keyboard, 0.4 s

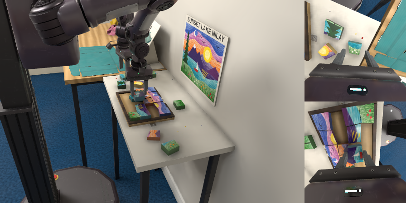R -38 568 984, 0 100 0, -96 0 -26, 48. L -130 583 1264, 0 100 0, -55 0 84, 61. Base. Camera 1445, 2 53 85, 100 -4 0

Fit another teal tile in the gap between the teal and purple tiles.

R> f1 s2 x10 L> d1 s2
